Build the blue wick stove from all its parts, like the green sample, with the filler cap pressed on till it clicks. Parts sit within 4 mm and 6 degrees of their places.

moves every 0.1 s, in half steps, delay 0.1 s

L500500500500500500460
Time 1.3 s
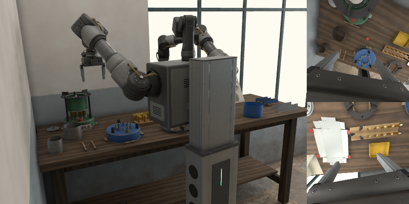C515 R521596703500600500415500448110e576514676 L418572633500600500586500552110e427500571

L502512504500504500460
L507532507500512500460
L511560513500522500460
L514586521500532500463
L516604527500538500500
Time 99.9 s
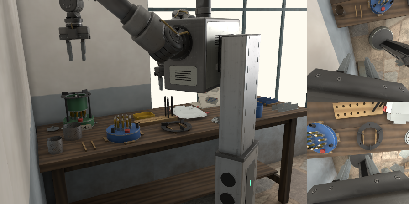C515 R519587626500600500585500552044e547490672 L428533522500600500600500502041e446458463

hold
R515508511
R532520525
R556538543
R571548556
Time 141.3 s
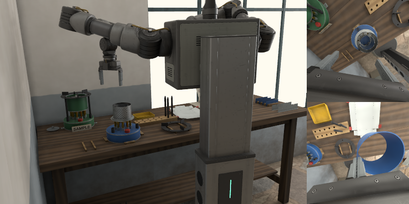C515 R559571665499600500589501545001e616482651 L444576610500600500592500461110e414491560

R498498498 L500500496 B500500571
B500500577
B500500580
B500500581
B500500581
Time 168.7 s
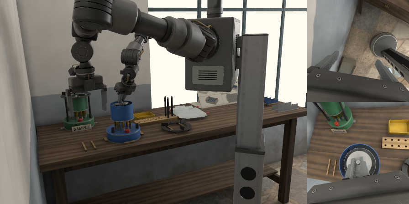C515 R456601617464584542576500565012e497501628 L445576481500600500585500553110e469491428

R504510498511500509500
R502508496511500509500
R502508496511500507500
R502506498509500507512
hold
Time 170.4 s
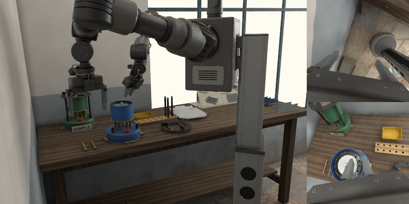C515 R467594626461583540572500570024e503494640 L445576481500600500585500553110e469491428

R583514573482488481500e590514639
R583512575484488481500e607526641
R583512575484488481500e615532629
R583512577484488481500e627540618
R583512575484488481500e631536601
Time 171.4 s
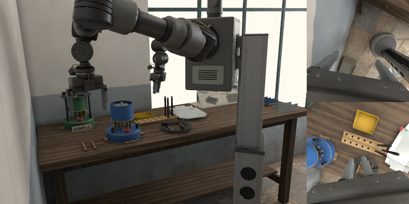C515 R508600664485598510556500583024e558504693 L445576481500600500585500553110e469491428

R576520572490488481500e580518519
R565530559491490485500e555518509
R541534537495494488500
R519534516497498494500
R502520504
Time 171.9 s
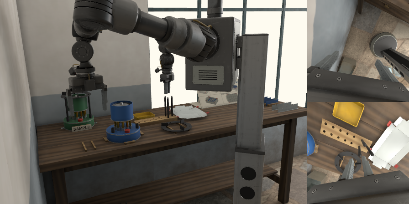C515 R525606680499600500549500587024e576510698 L446576481500600500585500553110e469491428

R500508500
hold
hold
hold
R500514502
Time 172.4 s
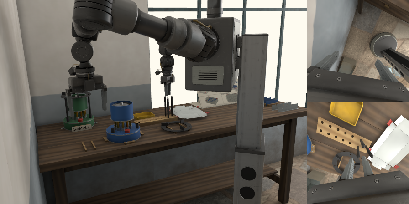C515 R526609680500600500548500587024e576511698 L445576481500600500585500553110e469491428

R498530502e498526502
R500544502
R500548500
R500542500
R500530498
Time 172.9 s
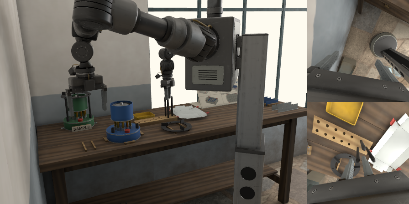C515 R525617680500600500548500587024e574517698 L445576481500600500585500553110e469491428

R500516500
hold
hold
R500498500500500500476
hold
hold
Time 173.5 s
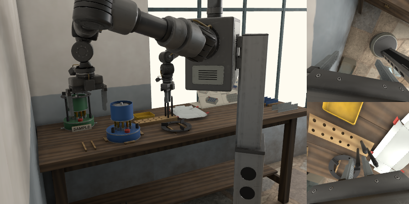C515 R525620680500600500549500587024e573518698 L445576481500600500585500553110e469491428

hold
hold
hold
R502496500
R502478500
R500454498
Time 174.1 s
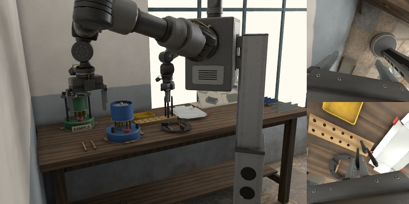C515 R526620680500600500548500587010e574518698 L445576481500600500585500553110e469491428

R493422493500496500500
R486400483500492500500
R473394464500486500500e481446494
R459404445500480500500
R446418428500472498500e426438478
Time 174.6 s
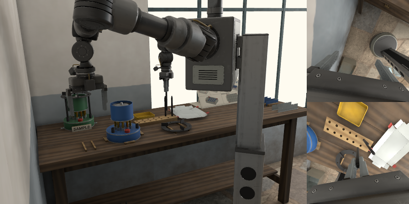C515 R522599676499600500542500591010e575510698 L446576481500600500585500553110e469491428

R437434419500468498500e411436470
R432440415500466500500e408434462
R434444413500466500500e410440456
R434442411500466500500e413432447
R434442413498466500500e416434439
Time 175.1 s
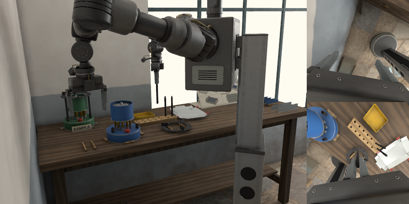C515 R505581653500600501513499599010e550491687 L445576481500600500585500553110e469491428

R434442413498466500500e422440434
R432444413500466500500
R434444413500466500500
R434442413500466500500
R434442413500466500500
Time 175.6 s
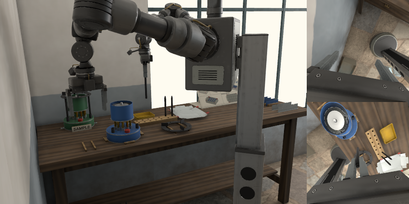C515 R490569634501600500487500599010e535481674 L445576481500600500585500553110e469491428

R434442413500466502500
R432444413498466502500e448460412
R431444416498466500500e452464410
R425442422500466500500e452472406
R420448429500466500500e453480402
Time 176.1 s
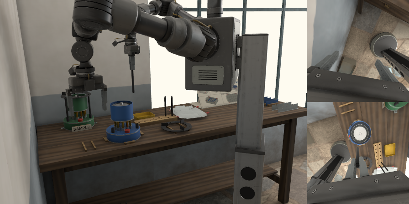C515 R471553611500600500456500590010e519470648 L445576481500600500585500553110e469491428

R409468442500468502500e453490396
R402494456500468502500
R413540469500474502500
R434582480500480500500
R457612488500488500500
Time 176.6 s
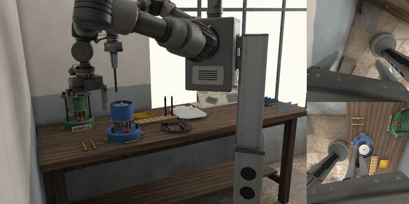C515 R450556599501600500435500576010e506474626 L445576481500600500585500553110e469491428

R472620496500492502500
R484624499500496502500
R492626499
R496620498500498500500
R496612498
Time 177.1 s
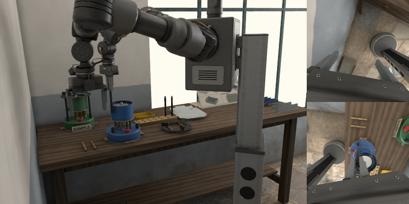C515 R446583598500600501432500574010e499490624 L445576481500600500585500553110e469491428

R498586500
R500556500
R502526502
hold
hold
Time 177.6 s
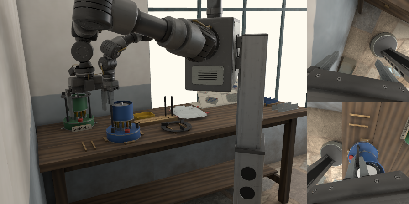C515 R445599598500600500432500573010e496503624 L445576481500600500585500553110e469491428

hold
hold
R500502500
R500506502
R500510502
R500512502
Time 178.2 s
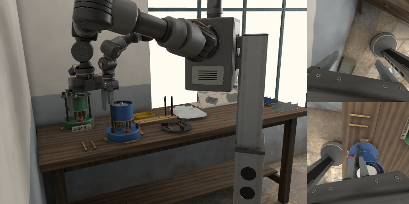C515 R445599598500600501432500573010e496504624 L445576481500600500585500553110e469491428

R500512500
R500512500
R500512500
R502512500
R502512500
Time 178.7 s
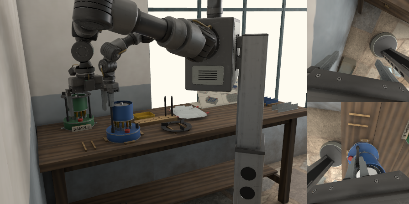C515 R445603598500600501432500573010e495506623 L445576481500600500585500553110e469491428

R500512500
R500512500
R500510500
R500510500
R500512500
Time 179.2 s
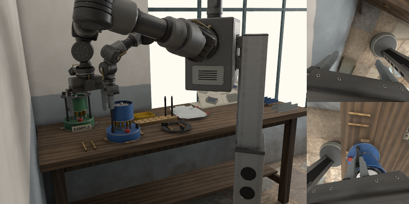C515 R445606598500600501432500573010e495508623 L445576481500600500585500553110e469491428

R502512500500500500510
R500506500500500500509
hold
hold
hold
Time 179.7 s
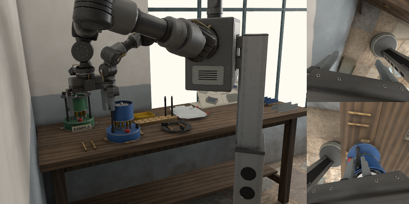C515 R445608598500600500432500573019e495510623 L445576481500600500585500553110e469491428

hold
R502478500
R502454502
R509426511500504502500
R522420524500510500507
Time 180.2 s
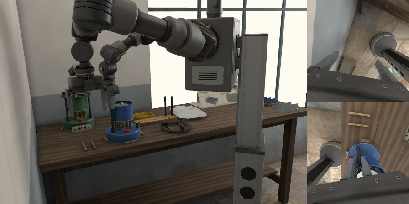C515 R445604598500600501432500573019e495506624 L445576481500600500585500553110e469491428

R545442554500522500500
R565478577498534500500
R576502594498540500500e548490614
R578508596500540498500e553492606
R578508592500538498500
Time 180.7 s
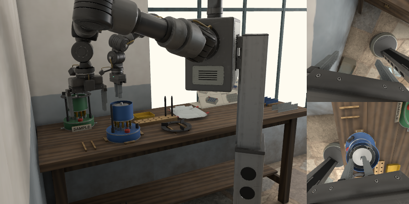C515 R457593612499600500448500586026e504497643 L445576481500600500585500553110e469491428

R578506588500538498500
R578506590500540500500
R576506592500540500500
R576508592500540500500
R576508592500538498500
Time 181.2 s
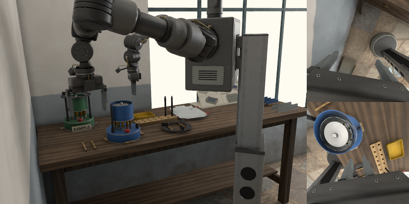C515 R476595635500600500480500598026e520498668 L445576481500600500585500553110e469491428

R578508592500538498500e586504571
R578506592500538500500e590504565
R578506590500540500500e596504560
R578506590500540500500
R578508592500540498500
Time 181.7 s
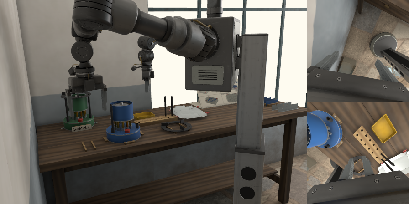C515 R497597660499600500517500599026e547500688 L445576481500600500585500553110e469491428

R576508592500538498500
R576508592502538500500
R574510590502538500500
R567528577500534500500
R553548562500528500500
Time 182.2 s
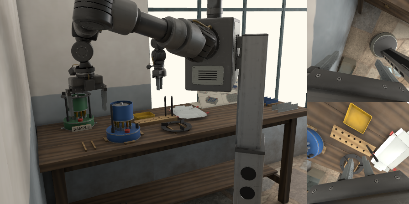C515 R516599683500600500548500588026e571506697 L445576481500600500585500553110e469491428

R533554539500516500500
R512544519502506500500
R502526504
hold
R500500498500500500500
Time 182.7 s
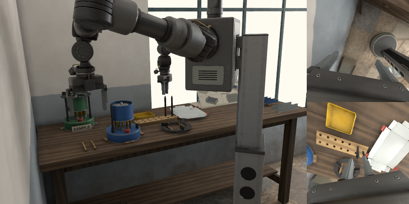C515 R521609690500600500557500582026e574511698 L445576481500600500585500553110e469491428

hold
hold
R498514500e500516502
R498528498e498528502
R500544498e496534502
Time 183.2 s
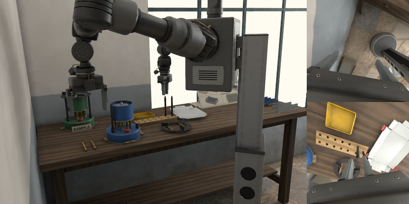C515 R521610689500600500557500582026e574512698 L445576481500600500585500553110e469491428

R500548500
R502542500
R500528500
R500514500
hold
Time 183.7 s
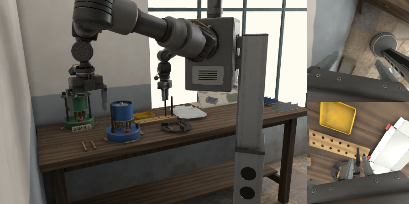C515 R521620689500600500557500582026e572518698 L445576481500600500585500553110e469491428

hold
R500500500500500500474
hold
hold
hold
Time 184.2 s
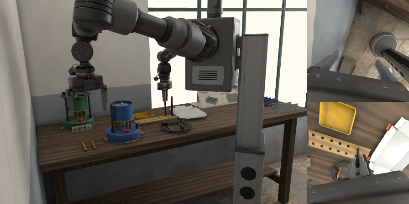C515 R521620689500600500557500582011e572518698 L445576481500600500585500553110e469491428

R502496500
R500480500
R498458498500502500500
R489432491
R476416482500504500500
